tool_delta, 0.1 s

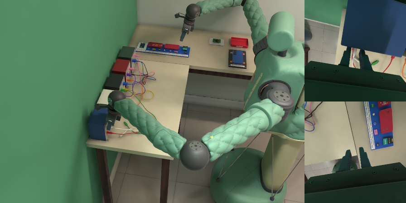R 208 1166 1872, -26 97 5, 19 0 98, 23. L -213 1275 1181, -25 97 5, 18 0 98, 23. Base. Camera 1366, 1 68 73, 100 -1 0

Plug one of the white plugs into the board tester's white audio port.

R500500500 L499500498 B500500500
